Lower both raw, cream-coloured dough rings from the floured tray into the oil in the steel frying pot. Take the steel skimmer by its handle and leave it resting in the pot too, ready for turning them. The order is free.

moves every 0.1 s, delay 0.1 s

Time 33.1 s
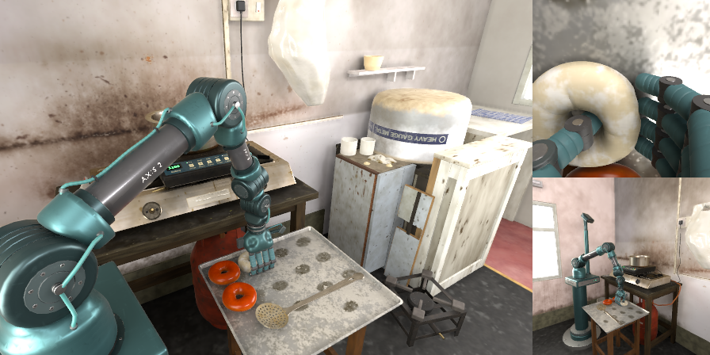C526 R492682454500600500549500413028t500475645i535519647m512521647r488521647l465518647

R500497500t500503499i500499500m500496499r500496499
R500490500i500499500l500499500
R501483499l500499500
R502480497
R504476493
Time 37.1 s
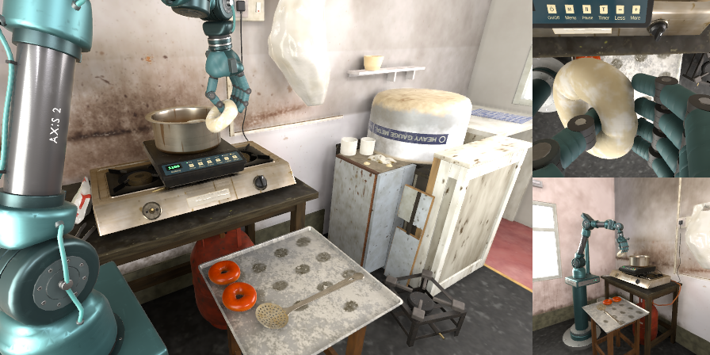C526 R473545464507599515584486553023t500477645i535517647m512518647r488518647l465516647

R476487526501481497500
R475489527501481498500
R474492528501480498500
R473493530501480497500
R473495531501481497500
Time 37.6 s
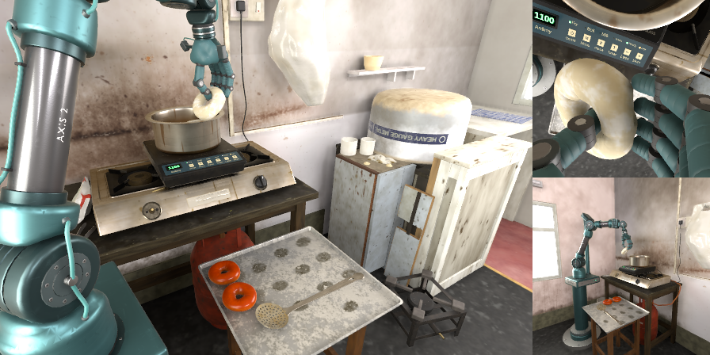C526 R460539478506598518559482579023t500477645i535517647m512518647r488518647l465516647

R472496532501481498500
R471497532501480498500
R470499533501480497500
R470502533501480497500
R470506534501480497500
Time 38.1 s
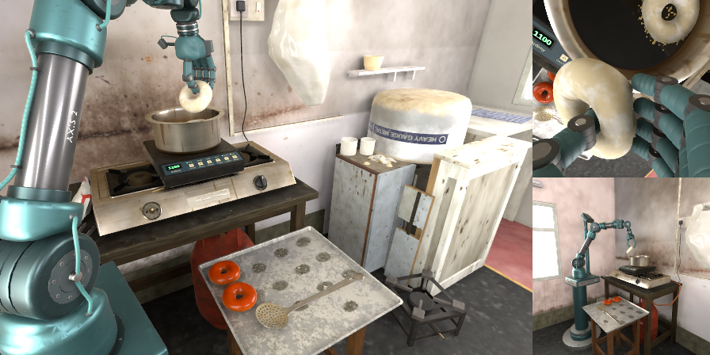C526 R445537494504598521527479594023t500477645i535517647m512518647r488518647l465516647

R471514533501481497500
R473524531501482497500
R480538523499486498500
R488548514497491499500
R495546506496496500500
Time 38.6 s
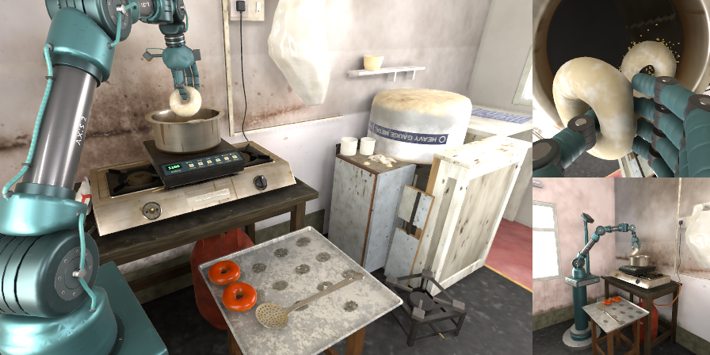C526 R431547509502598522495478597023t500477645i535517647m512518647r488518647l465516647

R499538502496499500500
R502529500497500501500
R501527500497500501500
R502524500
R500521500498500500500
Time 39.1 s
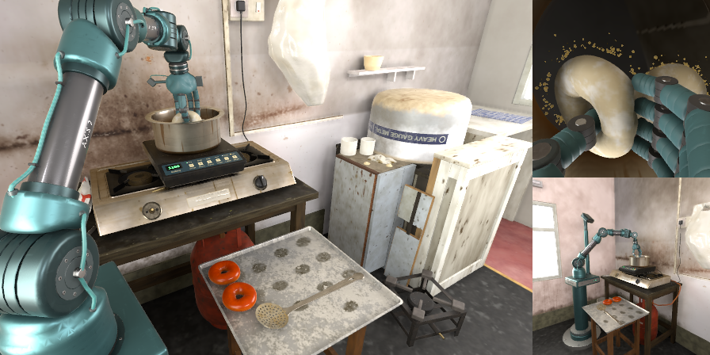C526 R430566511501599516492484598023t500477645i535517647m512518647r488518647l465516647

R501513500t500499499i500504500m500502500r500503500l500504500
Rt500492499i500512500m500510500r500510500l500512500
R500500500t500487500i500516500m500515500r500515500l500517500
Rt500488500i500513500
hold
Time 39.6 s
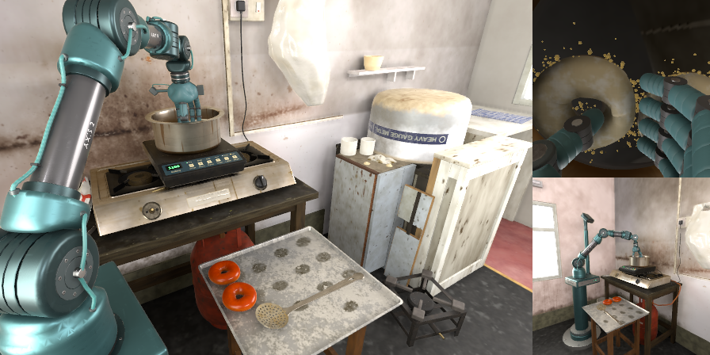C526 R431572511501599514492486599031t500474644i535524647m512524647r488524647l465523647

hold
hold
hold
hold
hold
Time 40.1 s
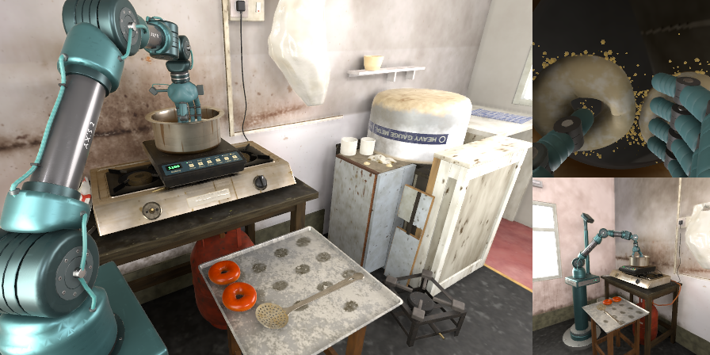C526 R430572511501599514492486599051t500465644i535534647m512534647r488534647l465534647

R500489498501500500500
R499476495502500500500
R499460492504500499500
R501452490504500499500
R508449486504499499500
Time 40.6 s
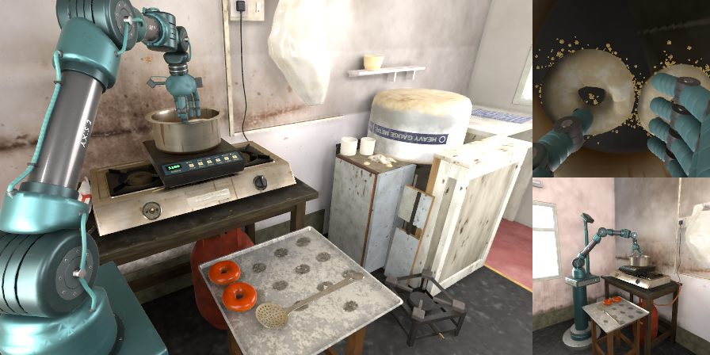C526 R430566510501599516492484598051t500464644i535534647m512534647r488534647l465534647

R519456482502497499500
R533470479499495498500
R544486477496494498500
R549495476494493498500
R551496476494493498500
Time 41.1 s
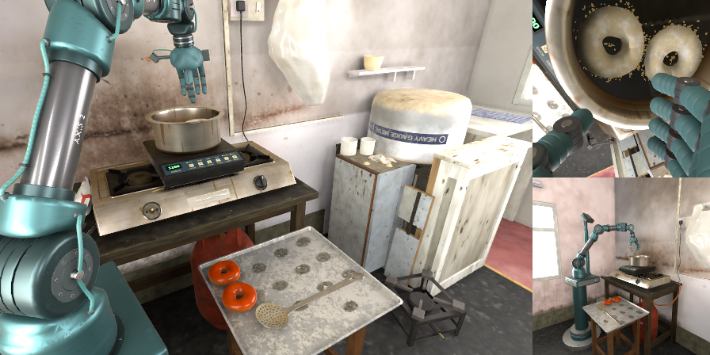C526 R443545500503598518485482597051t500464644i535534647m512534647r488534647l465534647

R551497476494493498500
R548497477495494499500
R538498482496495500500
R528499487497496500500
R515500493
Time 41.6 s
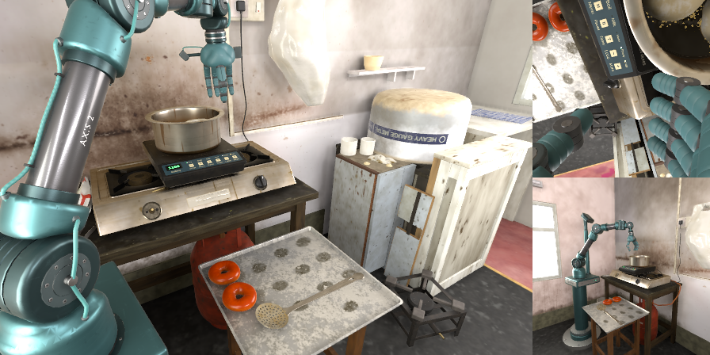C526 R467543488503599510473491596051t500464644i535534647m512534647r488534647l465534647

hold
hold
hold
hold
Rt500497501i500504501m500502500r500502500l500504501
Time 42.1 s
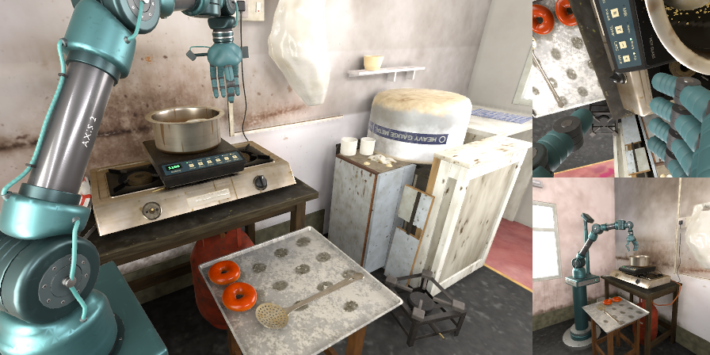C526 R471543487503600509472493596051t500464644i535534647m512534647r488534647l465534647

Rt500488503i500516501m500512502r500512502l500516501
Rt500473504i500542498m500526503r500525503l500542498
Rt500465500i500550491m500530501r500534500l500556487
Ri500548482m500527497r500524498
Ri500526487m500517497r500516497l500525487
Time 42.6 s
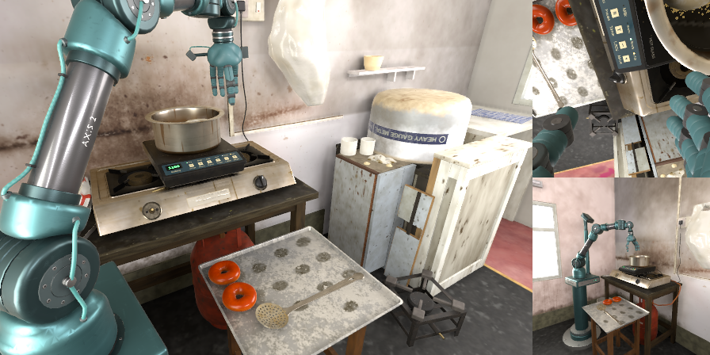C526 R471543487503600509472493596084t500450648i535562648m512552650r488552650l465563648

Rt500488497i500513491l500514490
Ri500507495m500503499
Rt500495498i500506496l500505496
R505501496t500501499m500497500r500497500l500503498
R513505489499501500500t500506499m500493500r500493500
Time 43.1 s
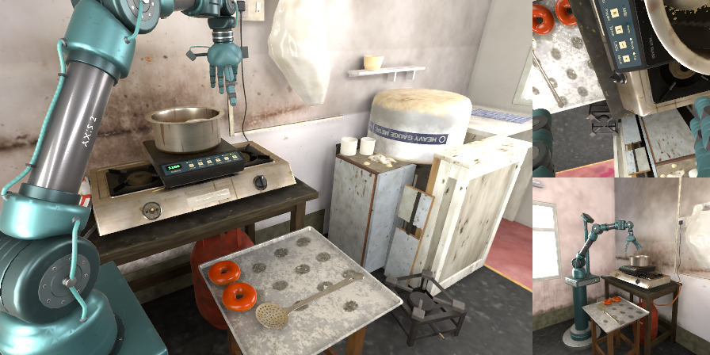C526 R471543487503600509472493596126t500425645i535602630m512574647r488574647l465601630

R524509479t500509499m500491499r500491499
R533513470499501499500t500510499m500490499r500490499
R540514464499502499500t500509499m500490499r500490499
R542517463499503500500t500508499m500490500r500490500
R542519464499502500500t500507499m500490500r500490500
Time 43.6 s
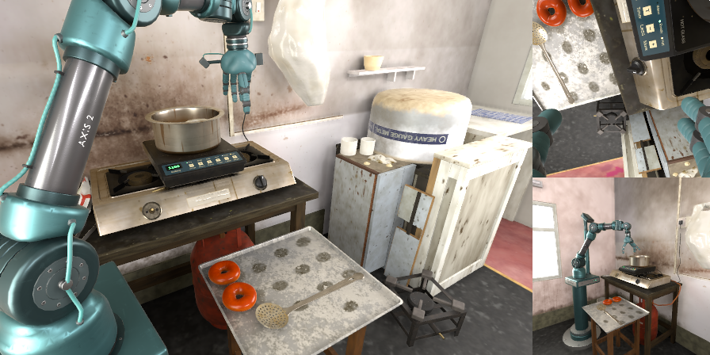C526 R484548475504600507474494596105t500436645i535601631m512560646r488560646l465603629

R542522465498502499500t500506499m500489500r500489500
R540524467t500507500m500489498r500489498
R539527467498501500500t500508500m500489494r500489494
R538530469498501500500t500509500m500489489r500489489
R538533471t500510499m500489487r500489487
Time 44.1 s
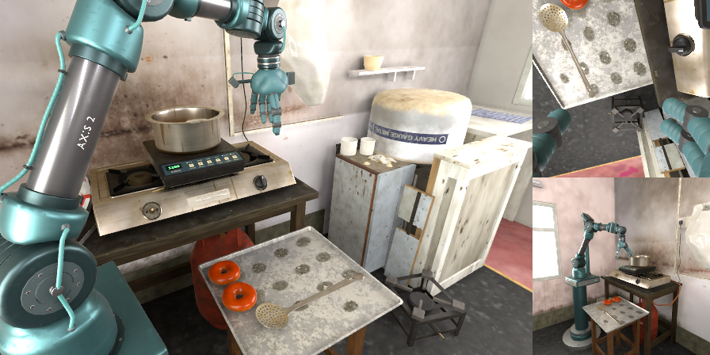C526 R505559457504600505476496597080t500445644i535601631m512543644r488543644l465603629

R536536473499500499500t500510495m500490490r500490490
R535539474499499499500t500511492m500490495r500490495
R532541477498498500500t500510489m500490498r500490498
R531544478498498500500t500510487m500495499r500495499
R529547480498497500500t500509491m500495500r500495500
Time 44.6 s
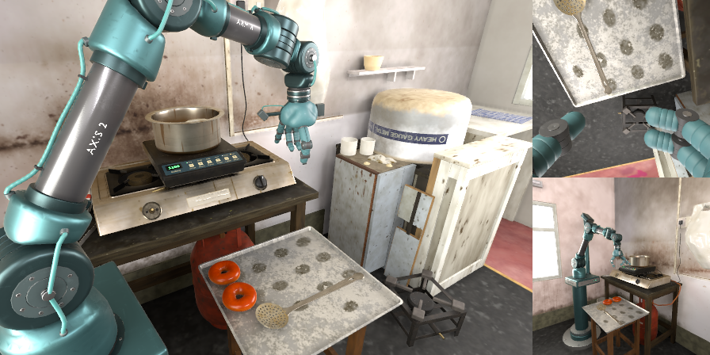C526 R524579444504600502476499597048t500460638i535601631m512526631r488526631l465603629

R527548483499497500500t500509494
R524550486499496500500t500508498
R522552488499496500500t500507500
R521553490499495500500t500503501
R519555492499495500500t500504500i500501499m500498499r500498499l500499501
